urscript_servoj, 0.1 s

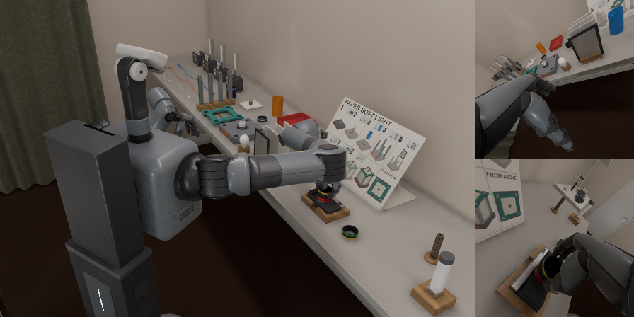R joints 72 67 -80 101 77 -110 159, 555 -343 83, -1 0 -100, -37 -93 0, 44, tips 15 17 123, 26 78 125, 6 77 124, -14 42 57. L joints 14 22 -11 143 14 -115 29, 457 207 170, 0 0 -100, -100 0 0, 96, tips 17 13 122, 29 -106 123, 6 -107 125, -18 -107 121. Torso joints 593. Base. Camera -591 -727 902, 72 47 -51, 55 -84 0
servoj([1.2607, 1.1690, -1.4045, 1.7549, 1.3429, -1.9157, 2.7762]) # right
rq_move(138) # right
set_thumb([0.015, 0.017, 0.123]) # right
set_index([0.026, 0.078, 0.125]) # right
set_middle([0.006, 0.077, 0.124]) # right
set_ring([-0.014, 0.042, 0.057]) # right
servoj([0.2452, 0.3759, -0.1982, 2.5007, 0.2428, -2.0098, 0.5055]) # left
rq_move(0) # left
set_thumb([0.017, 0.013, 0.122]) # left
set_index([0.029, -0.106, 0.123]) # left
set_middle([0.006, -0.107, 0.125]) # left
set_ring([-0.018, -0.107, 0.121]) # left
set_torso([0.593])
set_base([0.000, 0.000, 0.0000])

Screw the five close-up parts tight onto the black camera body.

servoj([1.2604, 1.1665, -1.4044, 1.7483, 1.3424, -1.9153, 2.7763]) # right
rq_move(177) # right
set_thumb([0.019, 0.030, 0.121]) # right
set_index([0.026, 0.071, 0.123]) # right
set_middle([0.006, 0.072, 0.123]) # right
set_ring([-0.013, 0.042, 0.057]) # right
servoj([0.2467, 0.3755, -0.1985, 2.4981, 0.2432, -2.0096, 0.5058]) # left
set_base([0.000, 0.000, -0.0001])
